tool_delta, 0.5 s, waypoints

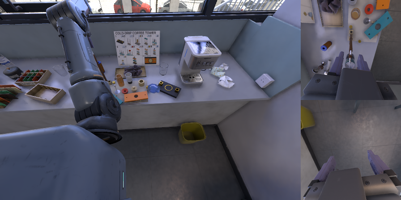R 406 770 -265, 0 100 0, 16 0 -99, 94. L -433 373 720, 0 100 0, -7 0 -100, 41. Base. Head 81 55. Camera 1717, 0 82 57, 100 0 0

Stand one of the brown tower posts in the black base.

R500500500 L501500560 B500500500 E500500
